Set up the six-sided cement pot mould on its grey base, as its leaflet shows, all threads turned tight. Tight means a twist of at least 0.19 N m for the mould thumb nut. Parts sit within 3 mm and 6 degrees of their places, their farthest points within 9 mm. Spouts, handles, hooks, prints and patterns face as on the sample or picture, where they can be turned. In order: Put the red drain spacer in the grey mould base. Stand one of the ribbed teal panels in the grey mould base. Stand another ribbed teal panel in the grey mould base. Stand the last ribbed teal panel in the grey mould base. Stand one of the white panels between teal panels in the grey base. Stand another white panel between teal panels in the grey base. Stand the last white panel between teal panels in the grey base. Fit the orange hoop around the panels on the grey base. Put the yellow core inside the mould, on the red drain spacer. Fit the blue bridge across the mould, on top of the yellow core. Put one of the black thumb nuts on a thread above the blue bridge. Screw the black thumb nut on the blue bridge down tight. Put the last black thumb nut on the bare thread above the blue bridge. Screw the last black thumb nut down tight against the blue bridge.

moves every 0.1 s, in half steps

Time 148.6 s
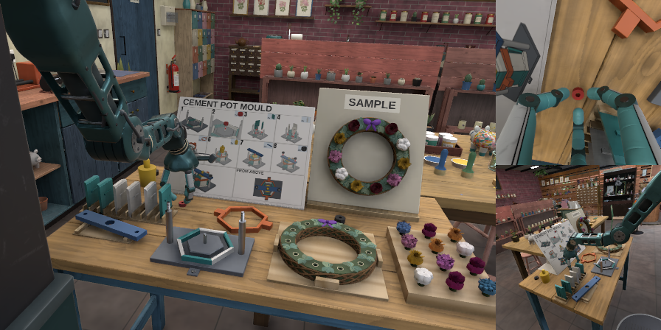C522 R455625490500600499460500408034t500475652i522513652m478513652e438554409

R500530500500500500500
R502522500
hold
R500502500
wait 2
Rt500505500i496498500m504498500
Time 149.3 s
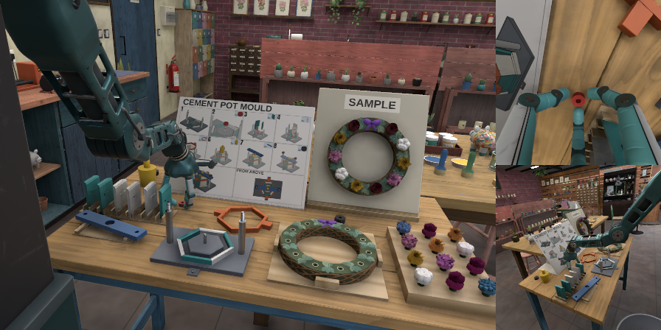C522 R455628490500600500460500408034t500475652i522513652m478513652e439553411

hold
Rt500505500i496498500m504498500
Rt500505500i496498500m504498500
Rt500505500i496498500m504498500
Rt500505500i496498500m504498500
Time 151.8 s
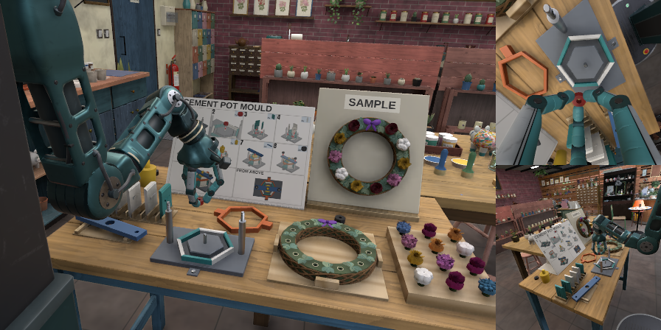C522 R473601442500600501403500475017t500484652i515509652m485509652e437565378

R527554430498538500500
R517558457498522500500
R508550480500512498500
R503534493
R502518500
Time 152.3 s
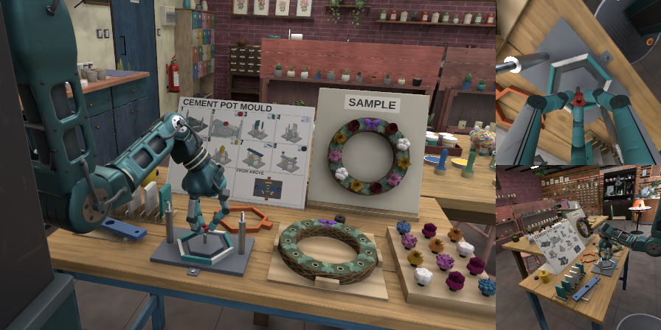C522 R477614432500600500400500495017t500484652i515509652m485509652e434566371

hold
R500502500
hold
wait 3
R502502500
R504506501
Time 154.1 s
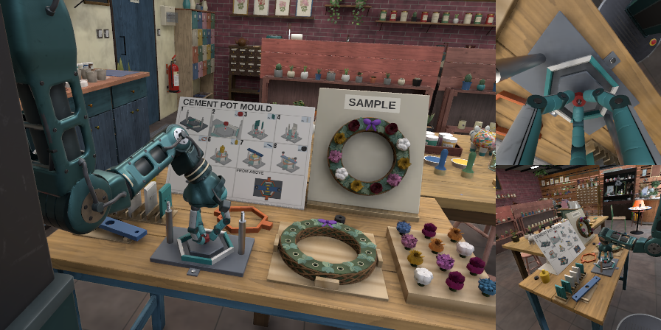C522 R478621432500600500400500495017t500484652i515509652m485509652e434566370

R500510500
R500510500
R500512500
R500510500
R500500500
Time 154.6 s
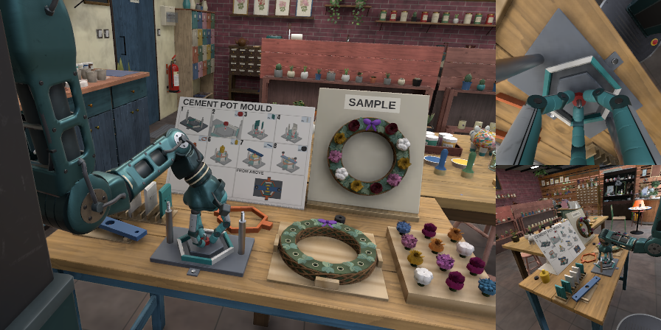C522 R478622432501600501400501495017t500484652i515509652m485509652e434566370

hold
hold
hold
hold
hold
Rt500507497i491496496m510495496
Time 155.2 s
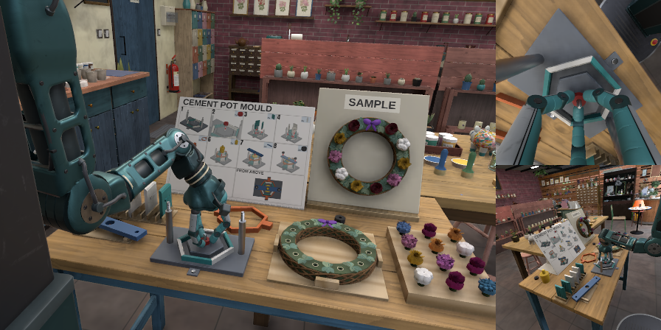C522 R478622432501600500400501495017t500484652i515509652m485509652e434566370

Rt500503498i496498498m504498498
Rt500499500i501500500m499500500
R500498500t500499500
Rt500499500i501501500m499501500
R500500500t500498500i502501500m498501500
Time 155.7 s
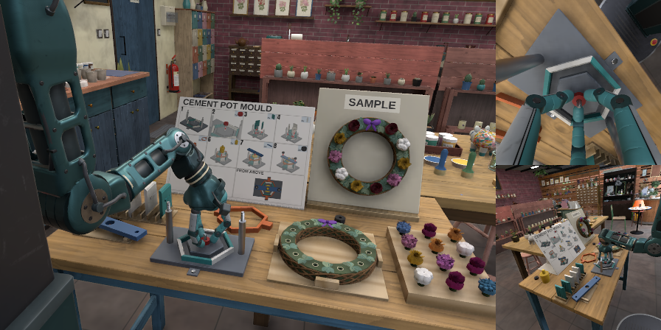C522 R478622432500600500400500495021t500483652i517510652m483510652e434566370

Rt500496500i503502500m497502500
hold
Rt500497500m499501500
Rt500498500
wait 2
R500498500
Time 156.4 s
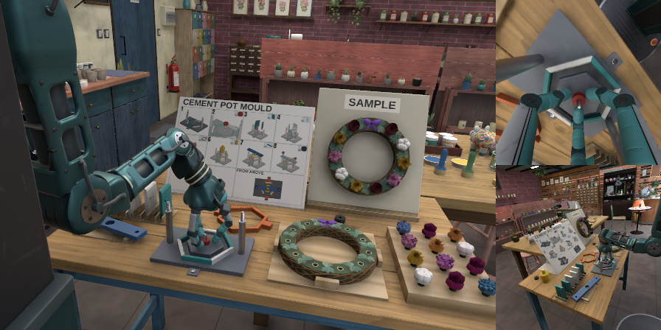C522 R478622432500600500400500495029t500477652i520511652m480511652e434566370

hold
R500498500
R500490500
R500478500
R498454500
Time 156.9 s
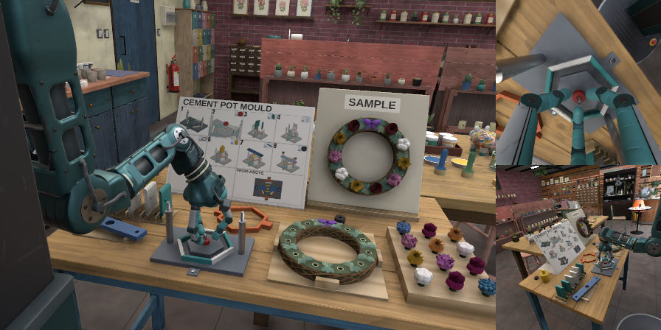C522 R478619432500600500400500495029t500477652i520511652m480511652e434566370

R498428500
R493408506
R486400509
R464406522502504502500
R438418534506506501500
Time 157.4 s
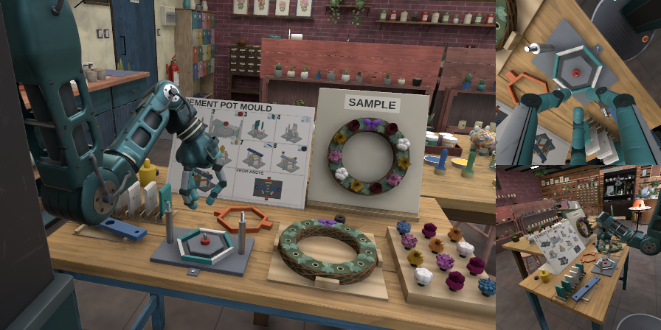C522 R473595435500600502400501496029t500477652i520511652m480511652e436566375

R414442548516508498500
R396466556528508496500
R384486561534510496500
R381496562534510498500
R381500563537510500500
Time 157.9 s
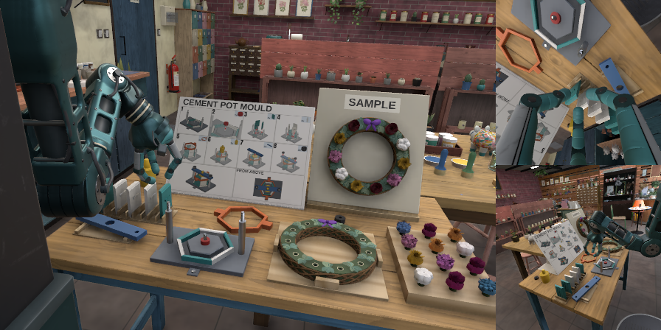C522 R445588451505596528400504505029t500477652i520511652m480511652e431566378

R381502565537508500500
R381504565534508507500
R381502565528508514500
R384502567521506522500
R386502567516506525500
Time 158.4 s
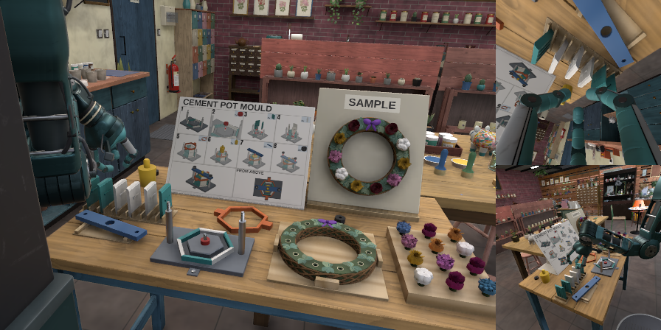C522 R417589467501587549401494512029t500477652i520511652m480511652e423564385

R389508564510506516500
R397518560503508503500
R413534550487506497500
R433548540468504495500
R459548528459502493500
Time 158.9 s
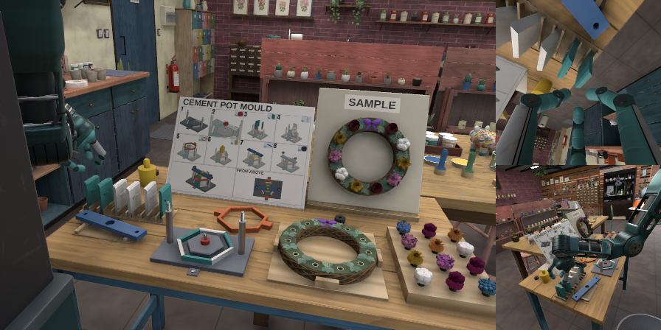C522 R391597481502591541402493519029t500477652i520511652m480511652e408554403

R481542515461502492500
R495534505474500494500
R500524500
R502514498
hold
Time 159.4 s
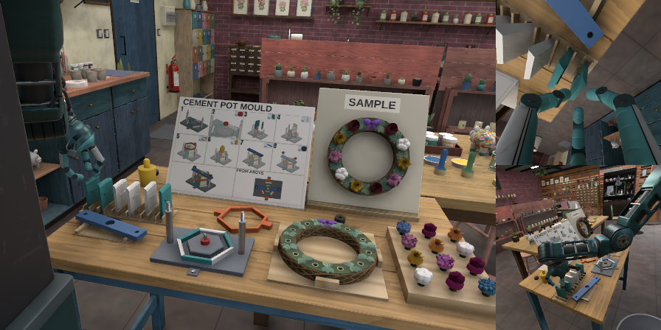C522 R390604482505596527402500520029t500477652i520511652m480511652e403545413

hold
R500500500
hold
hold
R500506500t500499500m499500500
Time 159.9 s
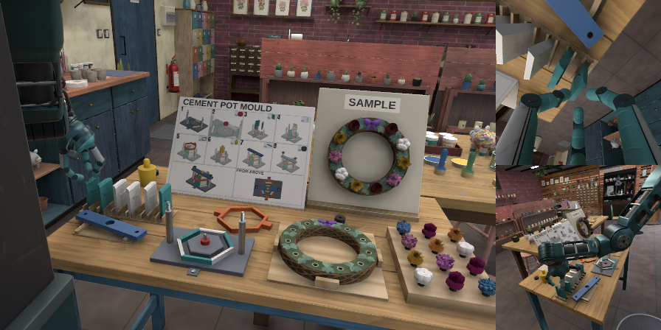C522 R390604482505596527402500520029t500477652i520511652m480511652e403545413

R500516502
R500528502
R500534502
R500530500
R500520500
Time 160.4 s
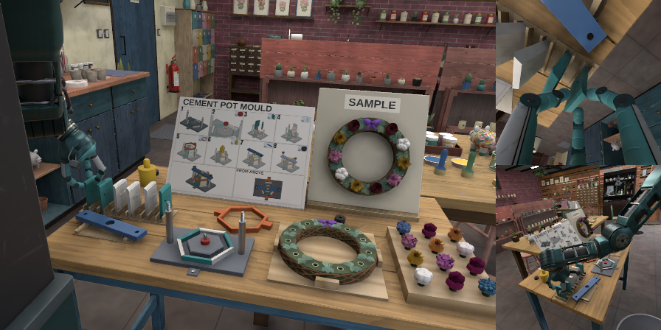C522 R390611482505596527402500520030t500476652i520511652m480512652e403544414

R500510500
hold
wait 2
Rt500505500i496498500m504498500
hold
Rt500505500i496498500m504498500
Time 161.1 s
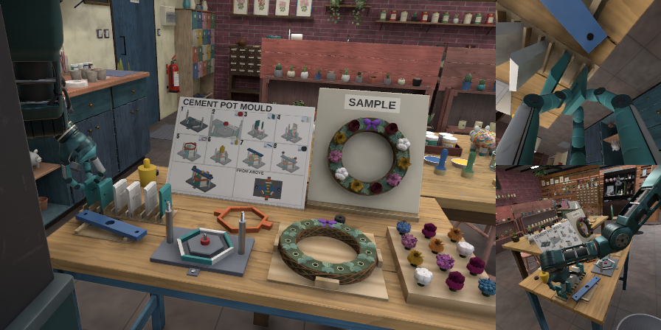C522 R390611482505596527402500520023t500480653i517510652m483510652e402544414

Rt500505500i496498500m504498500
Rt500500499i500500499m504497500
Rt500504498i494497497m506497497
Rt500510495i488493493m511493493
Rt500515493i484491491m515491490
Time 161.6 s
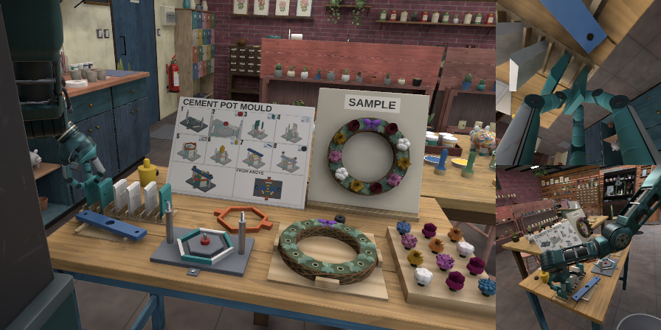C522 R390612482505596527402500520016t500481652i512507650m486508651e402544414

R500496500t500513494i490494495m511494494
R500488500t500511495i498498500m508495496
R498484500t500512495i499499500m509494495
R500486500t500515493i497497498m510492494
R500488500t500511495i500499500m506494496
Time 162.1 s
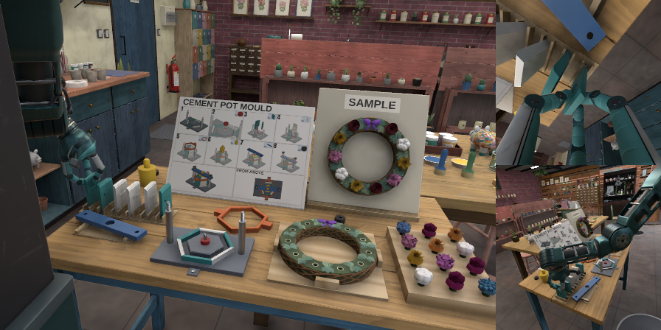C522 R390609482505596527402500520013t500481652i509505649m487507651e403544414

Rt500512494i499498499m507493495
Rt500514493i498497498m509492494
Rt500515492i496495497m510490493
Rt500514493i496495497m510490493
R500496500i497495498m509490493
R500482500i498495498m509489493e500484498
R500466498i498495499m509489494e500466498
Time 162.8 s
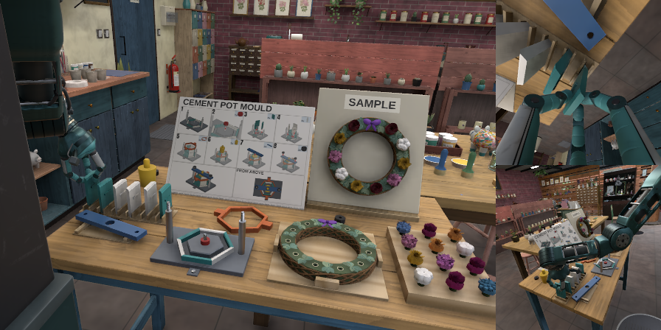C522 R390607482505596527402500520013t500481652i509505649m487507650e403544414

R500452498i498495498m508489494e500454498
R500446498i498495498m508489494e500456498
R500448500i499495498m508488493e500458500
R502456500t500515493i499495499m508488494e500458500
R502464500i500495499m508488494e500456500
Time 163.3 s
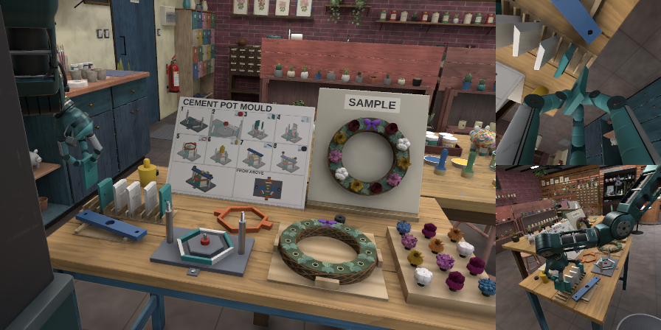C522 R390594482505596527402500520013t500481652i509505649m487507650e403532414

R500476500i500495499m508488494e498460502
Ri500495499m508487494e498478502
R500498500i500495500m507487494
Ri501495500m507487494
Ri501495500m507487494
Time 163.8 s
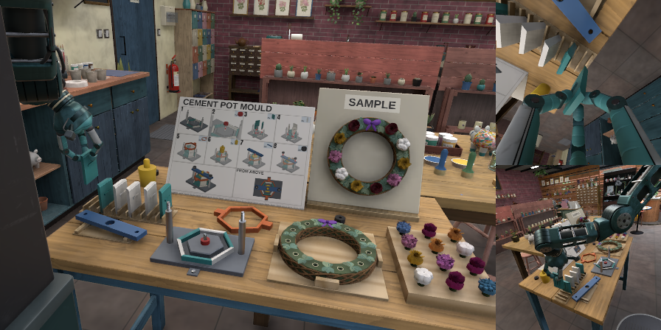C522 R390591482505596527402500520013t500481652i510506650m487507650e403527414

Ri501495499m507487494
R502494500500504502500i501495499m507487494
R507484496501510504500i501494499m507487494
R514478491507518511500t499516492i502494499m507487493
R522480487519524522500t499516492i502494499m507487493
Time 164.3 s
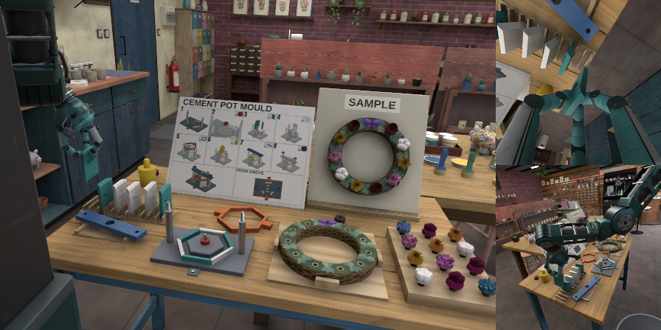C522 R391588481502595530404493529013t500481652i510506650m487507650e405529413

R531484483532530534500t499516492i502494499m507487494
R541488474537540545500t499516492i501494499m507488494
R549490471536550549500t499516492i501494499m507488494
R553492470530556551500t499516492i502494500m507488494
R555496469521556549500t499516492i502494500m507488494
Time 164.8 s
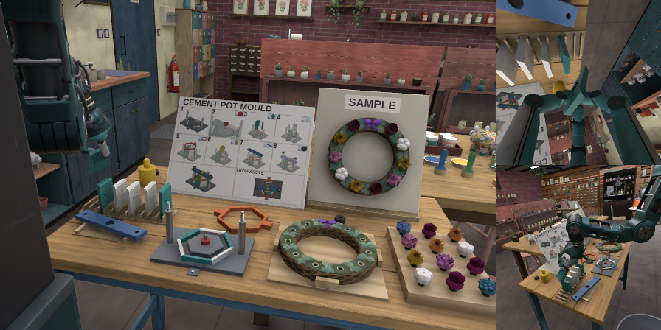C522 R401585476486581557430451552013t500481652i510506649m487507650e421544393

R557498469515556548500t499516492i501494500m507488494
R557500469509556547500t499516492i501494499m507488494
R559500468504558544500t499514493i502495499m506489495
R559500468499558541500t499516492i501494499m507488494
R560500466493558543500t499516492i501494499m507488494
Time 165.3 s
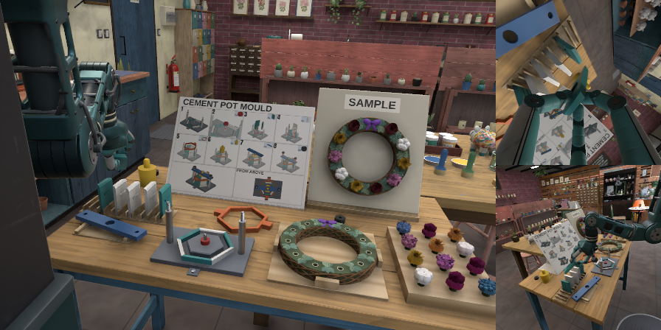C522 R418585467490571570494430571013t500481652i510506650m487507650e430548377

R560500466493558543500t499516492i502494499m507488494
R559500468496558538500t499516492i502494499m507488494
R557500469495560534500t499516492i502494499m507488494
R557498469491562535500t499516492i501494500m507488494
R559498468487562536500t499512495i503497501m504491497
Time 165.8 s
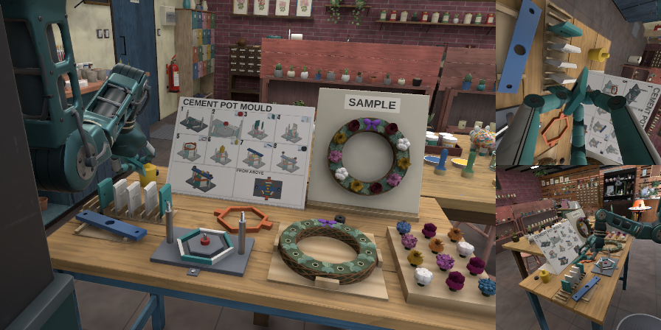C522 R433584459503574567554442561013t500481652i510506650m487507650e432549368

R559500470483564535500t499511495i503497501m503492497
R557500471481566535500i503497500m503492497
R559498472484566540500t499514493i503497500m504492497
R561500470485566544500i503497501m504491497
R562500468482568547500i503497501m504491497
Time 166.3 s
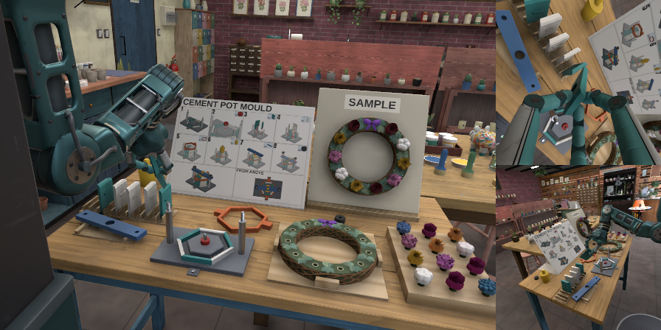C522 R449585450509586551595478521014t500481652i511506650m487508651e433549367

R561502470475570544500t499513494i502497500m504491496
R558506475466570540500i502496500m504491496
R556514477457570536500i502497500m504491496
R554522478448568534500i503497500m504491496
R551534478444564533500i503497500m504491497
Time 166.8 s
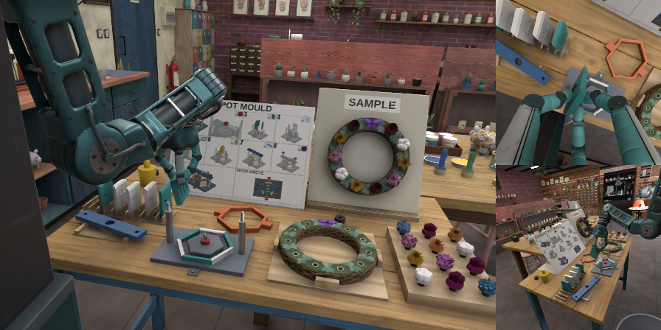C522 R462588443499598519594507467014t500481652i510506650m487508650e440548376

R547552481444558533500i502496500m505491496
R540564485452548531500i502496501m505491497
R526564490464530520500t499515493i501495500m506490495
R511552495479514509500t499516492i500494499m508488494
R502536498490506502500t499516492i499494498m508488493
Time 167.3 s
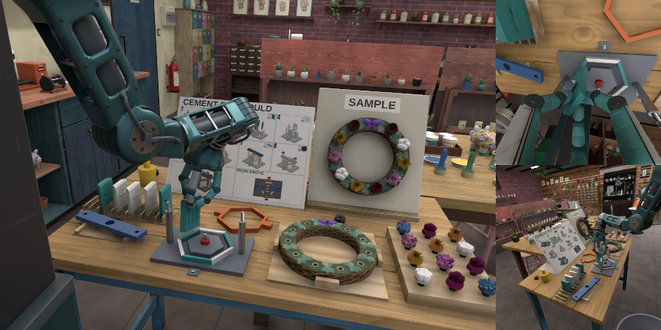C522 R470603439477596484574506433013t500481652i510506650m487507650e452544387

R500520498t499514493i502495499m506489495
R500508498t499513494i503496500m505490496
Rt499511495i503497501m503492497
R500500500i503497501m503492497
Rt499513494i503497500m504492497
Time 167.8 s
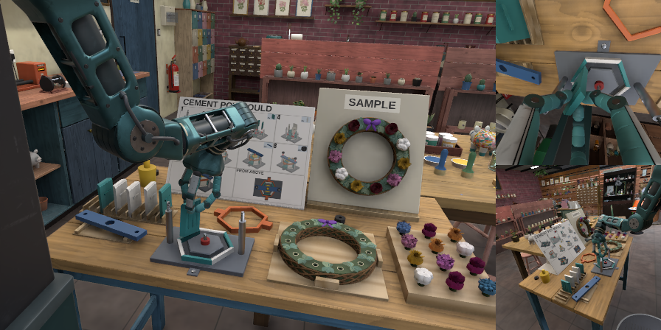C522 R470605439478596484574506433014t500481652i511506650m487508650e452544387

Ri502496500m504492497
Ri502496500m504492497
Ri503497500m504491497
Ri503497500m504491497
R500500500502500498500i503497500m504491497
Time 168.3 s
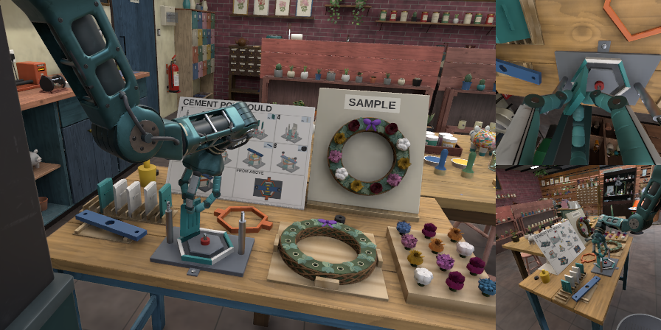C522 R470605439478596484574506433014t500481652i511506650m487508651e452544387

R500502498506504492500i502497501m504491497
R497504497510506490500i502497501m504491497
R497506495i502497500m504491496
R500508498502502498500i502497500m504491496
R500510500i502497500m504491496
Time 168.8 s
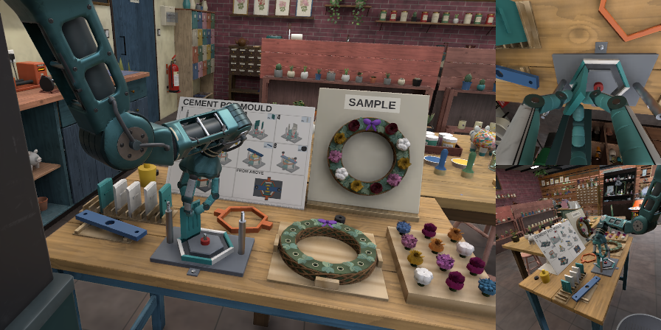C522 R470606438482598489572505431014t500481652i510506650m487508651e449545384

R500510502i503497500m504491496
R500510502i503497500m504491496
R500510500i503497500m504491497
R500510500i502497501m504492497
R500508500i502497501m504492497
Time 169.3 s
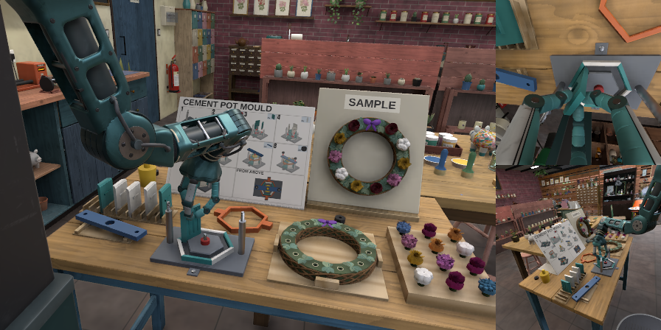C522 R470609438482598489572505431014t500481652i511506650m487508651e449545384

R500508500i502497501m504491497
R500508500i502497500m504491497
Ri503497500m504491497
Rt499513494i502496500m505491496
Rt499515493i501495499m506490495
Rt499516492i500494498m508488494
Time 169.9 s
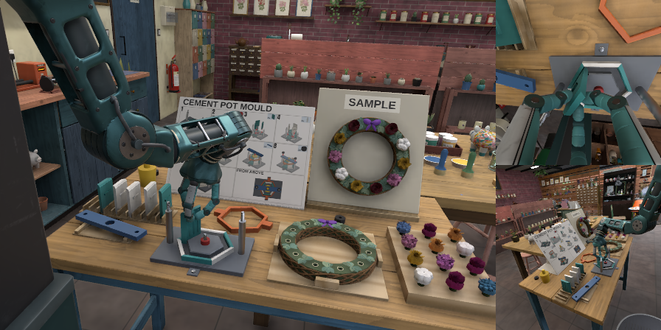C522 R470610438482598489572505431013t500482652i510506650m487507650e449545384

Rt500510496i500496499m505493497
Rt500502499i501500500m501499500
Rt500499500m499501500
Rt500499500i502501501m498501500
Rt500499500i503502501m498501500
Rt500498500i504502501m497502501
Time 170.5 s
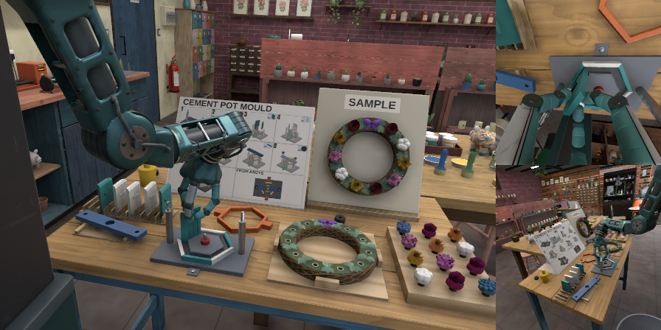C522 R470610438482598489572505431016t500479652i510506649m486508651e449545384

Rt500498499i504502500m498501500
Ri503502500
hold
Ri504502502m498501501
Rt500500501i504502502m497502501
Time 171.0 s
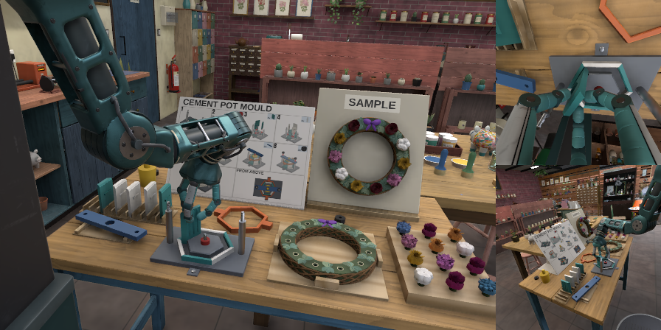C522 R470611438482598489572505431023t500477652i515509650m484510651e449545384

Ri504502502
R500498500i503502501m498501501
hold
Rm499501501
R500498500
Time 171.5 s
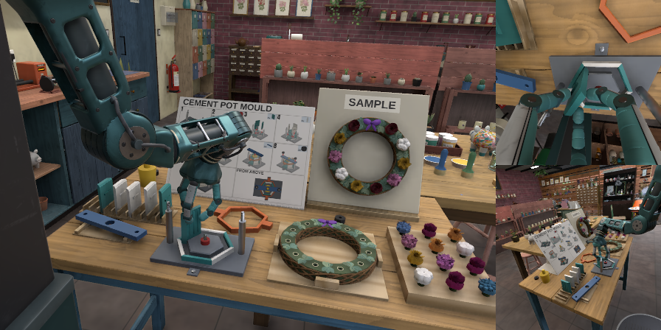C522 R470610438482598489572505431029t500477653i520511652m480512652e449545384

R500494500
R500484500
R500468500
R496442501
R482428510502496500500
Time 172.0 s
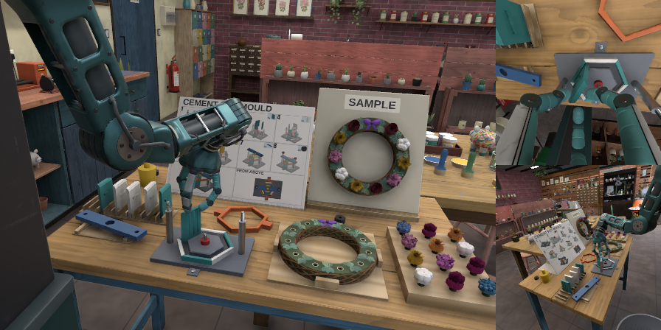C522 R469601439483598489572505431030t500477653i520512652m480512653e449545383

R449436530503488497500
R416458547505482495500
R397482560507478494500
R390496566509476496500
R390500566509476496500
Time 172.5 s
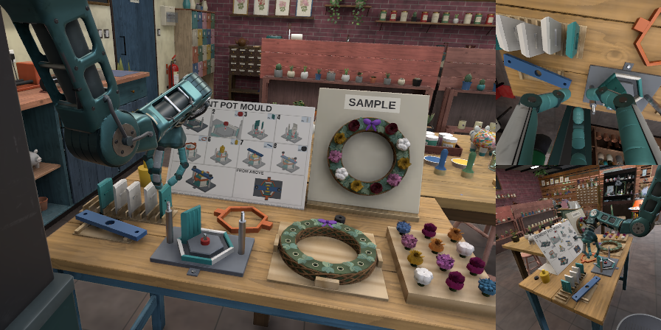C522 R446594452489599492584505445030t500477653i520512652m480512653e442546386

R390500566509476494500
R390500566509476494500
R390500566509476494500
R393504563507476494500
R397508560507476494500
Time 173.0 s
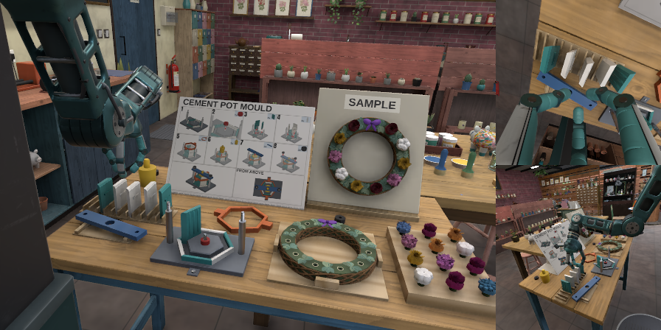C522 R421594467496600496593502463030t500477653i520512652m480512653e434543397

R406516556507478494500
R423528548505482497500
R446538533503488497500
R469538519504494499500
R488530509
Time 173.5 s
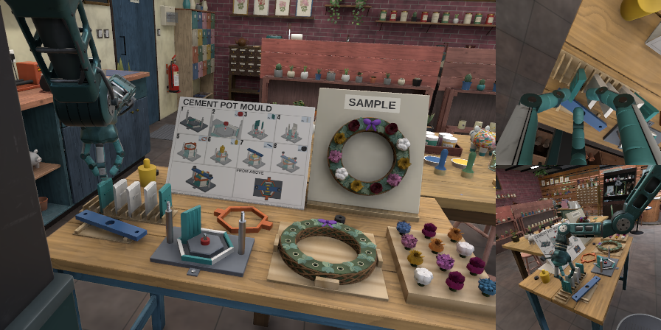C522 R403602478501600500597499477030t500477653i520512652m480512653e427537409

R497518503
R500508500500498500500
R500502500500498500500
hold
hold
hold
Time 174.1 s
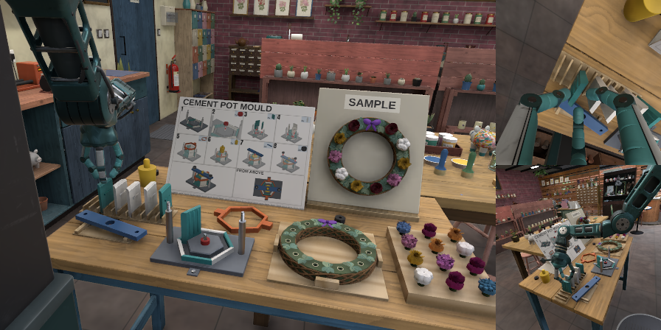C522 R402604479500600500597500477030t500477653i520512652m480512653e427536410

R502506500
R502516500
R500526500
R500530500
R500526500
